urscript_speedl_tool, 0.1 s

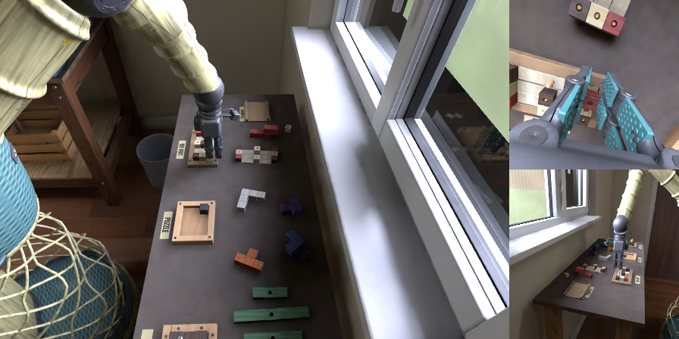R -120 729 762, 0 100 1, 3 1 -100, 19. Base. Camera 779, 1 73 68, 100 -1 0

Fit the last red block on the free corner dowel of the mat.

speedl(in_tool([0.002, 0.000, 0.028, 0.00, 0.00, 0.00]), a=5)
rq_move(254)
set_base([0.000, 0.000, 0.00])
